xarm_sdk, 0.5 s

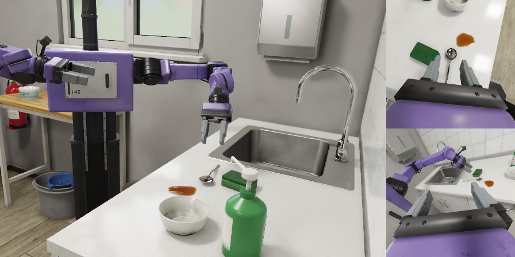R 353 -1 1203, 15 97 -19, 97 -19 -17, 94. L 552 379 1035, 57 -28 -77, -55 -83 -10, 48. Camera 1435 57 1348, -92 27 -29, 26 96 5
right.set_servo_cartesian([353.0, -1.0, 1203.2, -137.3, -75.3, 37.4])
right.set_gripper_position(850)
left.set_servo_cartesian([552.2, 378.9, 1034.8, -172.9, -38.9, -37.9])
left.set_gripper_position(433)

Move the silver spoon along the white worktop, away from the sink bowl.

right.set_servo_cartesian([352.9, -1.3, 1203.3, -137.2, -75.3, 37.4])
left.set_servo_cartesian([560.9, 378.2, 951.8, -174.8, -26.9, -33.6])
